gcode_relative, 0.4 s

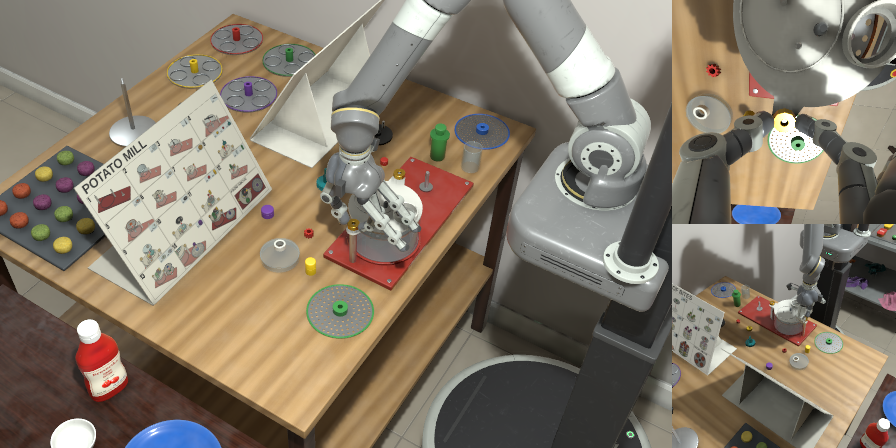R 478 165 142, 0 0 -100, -100 -7 0, 22, tips 0 -23 176, 30 126 156, 0 22 179, -30 128 154. Camera -149 1188 1373, 38 -58 -72, -84 -55 0

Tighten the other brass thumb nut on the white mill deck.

G91 G1 X0.0 Y0.0 Z0.0 A0.0 B0.0 C-2.0 S5.4
M100 (thumb) 0.0 10.7 -4.5
M100 (middle) 0.0 -5.2 -2.4
